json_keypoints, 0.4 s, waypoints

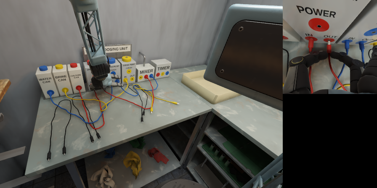R 841 48 848, 55 -28 -78, -30 -95 13, 6, tips 0 -18 159, 30 126 155, 0 11 163, -30 126 155. Camera 119 391 1332, 59 -58 -56, -67 -74 7
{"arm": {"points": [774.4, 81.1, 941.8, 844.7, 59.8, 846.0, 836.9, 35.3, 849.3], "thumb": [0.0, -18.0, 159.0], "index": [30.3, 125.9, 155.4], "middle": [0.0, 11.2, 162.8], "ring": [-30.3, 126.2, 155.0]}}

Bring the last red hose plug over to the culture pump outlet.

{"arm": {"points": [786.8, 77.5, 942.7, 856.3, 53.5, 847.4, 850.3, 34.6, 849.8], "thumb": [0.0, 1.4, 146.7], "index": [30.3, 125.7, 155.7], "middle": [0.0, -20.1, 138.5], "ring": [-30.3, 126.7, 155.0]}}
